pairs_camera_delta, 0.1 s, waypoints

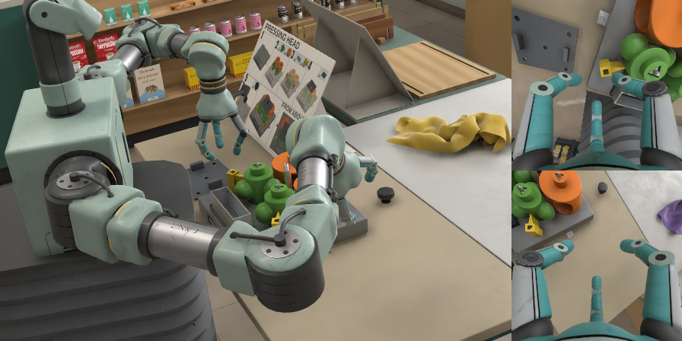R 172 41 1433, 32 37 87, 85 30 -44, 77, tips 0 -46 147, 41 24 147, -40 23 147. L -77 -51 1789, 11 87 48, 95 5 -31, 52, tips 0 34 147, 29 -17 147, -30 -17 147. Base. Camera 950, -12 -87 -48

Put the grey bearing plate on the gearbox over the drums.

R: position x=+0 y=+0 z=+0 rotation rx=-0.1 ry=-0.1 rz=+0.2 grip=+1 thumb thumb_x=+0 thumb_y=+1 thumb_z=-1 index index_x=+0 index_y=+0 index_z=+0 middle middle_x=+0 middle_y=+0 middle_z=+0 | L: position x=-24 y=+11 z=+69 rotation rx=+1.4 ry=+9.3 rz=+4.6 grip=+1 thumb thumb_x=+0 thumb_y=+0 thumb_z=+0 index index_x=+1 index_y=+0 index_z=+0 middle middle_x=-1 middle_y=+0 middle_z=+0 | base forward=+0 left=+0 turn_left=-0.1
